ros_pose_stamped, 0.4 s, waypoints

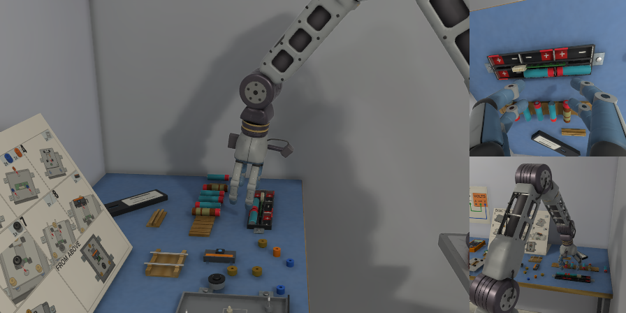R 820 -210 56, 14 -12 -98, 10 99 -11, 72, tips 19 -43 147, 18 45 150, -18 42 146, -18 -42 146. Base. Camera 745 833 492, 9 -94 -32, -100 -9 0
pose: {position: {x: 0.8204, y: -0.2097, z: 0.0563}, orientation: {x: 0.048, y: 0.994, z: -0.058, w: 0.074}}
gripper: {position: 0.0723}
thumb: {thumb_x: 0.0185, thumb_y: -0.0432, thumb_z: 0.1469}
index: {index_x: 0.0184, index_y: 0.0451, index_z: 0.1498}
middle: {middle_x: -0.0184, middle_y: 0.0420, middle_z: 0.1464}
ring: {ring_x: -0.0184, ring_y: -0.0423, ring_z: 0.1464}
base: {forward: 0.0000, left: 0.0000, turn_left: 0.000}

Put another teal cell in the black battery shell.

pose: {position: {x: 0.8477, y: -0.2277, z: 0.0604}, orientation: {x: 0.259, y: 0.957, z: -0.072, w: 0.110}}
gripper: {position: 0.0702}
thumb: {thumb_x: 0.0185, thumb_y: -0.0428, thumb_z: 0.1461}
index: {index_x: 0.0184, index_y: 0.0427, index_z: 0.1465}
middle: {middle_x: -0.0184, middle_y: 0.0424, middle_z: 0.1464}
ring: {ring_x: -0.0184, ring_y: -0.0426, ring_z: 0.1465}
base: {forward: 0.0001, left: 0.0001, turn_left: 0.000}
